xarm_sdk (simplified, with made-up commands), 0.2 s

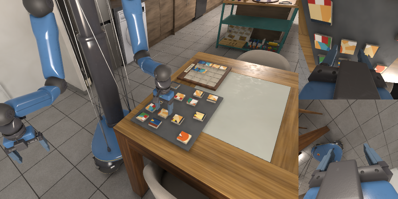R 445 -457 855, 0 0 -100, 0 -100 0, 94. L 482 152 807, 0 0 -100, 91 41 0, 66. Base. Camera 1068 -208 1452, -69 33 -64, 49 87 -8
right.set_servo_cartesian([445.5, -457.3, 854.5, -180.0, 0.0, 0.0])
right.set_gripper_position(850)
left.set_servo_cartesian([481.9, 152.5, 807.5, 179.8, 0.0, 114.4])
left.set_gripper_position(596)
base.move(0.0, 0.0, 0.0)

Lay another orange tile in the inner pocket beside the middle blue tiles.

right.set_servo_cartesian([445.4, -457.1, 854.7, -180.0, 0.0, 0.0])
left.set_servo_cartesian([481.1, 152.9, 798.2, 179.8, 0.0, 114.4])
